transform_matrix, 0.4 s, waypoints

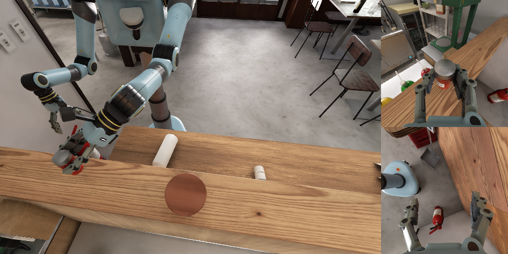R 511 -249 1020, 17 23 -96, 94 -34 8, 104. L 798 51 1265, 63 -64 -44, -72 -69 -3, 38. Camera 952 405 1680, -60 -9 -79, -14 99 -1
right matrix: 0.310 0.936 0.167 0.511 0.912 -0.343 0.226 -0.249 0.268 0.083 -0.960 1.020; gripper: 0.104
left matrix: 0.281 -0.724 0.629 0.798 -0.341 -0.688 -0.640 0.051 0.897 -0.035 -0.440 1.265; gripper: 0.038

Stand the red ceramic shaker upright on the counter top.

right matrix: 0.310 0.936 0.168 0.510 0.912 -0.343 0.226 -0.248 0.269 0.083 -0.959 1.021
left matrix: 0.312 -0.667 0.676 0.807 -0.285 -0.745 -0.604 0.029 0.907 -0.004 -0.422 1.256; gripper: 0.034
